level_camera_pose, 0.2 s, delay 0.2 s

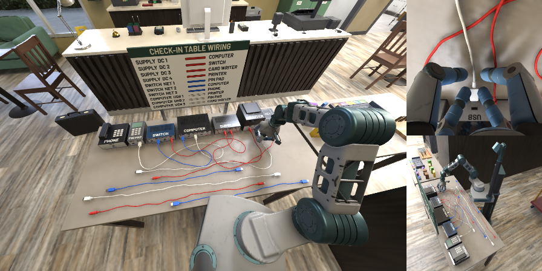R 358 684 495, -4 98 21, -81 -15 57, 30, tips 0 -28 158, 28 0 157, 0 21 159, -21 0 159. Base. Head 16 54. Camera 721, 0 81 59, 100 0 0
R589671374496598521419485557030t500500500i500500500m500500500r500500500 B500500500 E500500

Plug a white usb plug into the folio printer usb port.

R589673379496598522419484557015m500488494r512500494
